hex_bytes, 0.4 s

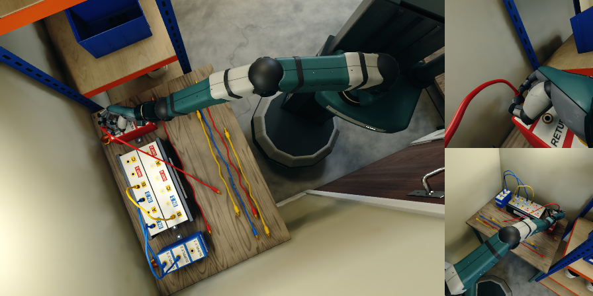R -418 904 172, -67 34 -66, -72 -7 69, 1, tips 20 35 105, 19 57 107, 6 45 63. Base. Camera 1032, -1 99 12, 100 1 0

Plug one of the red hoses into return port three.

7B77CD7D8800800800FFF80581C7E380A7E67E5800800800800800800
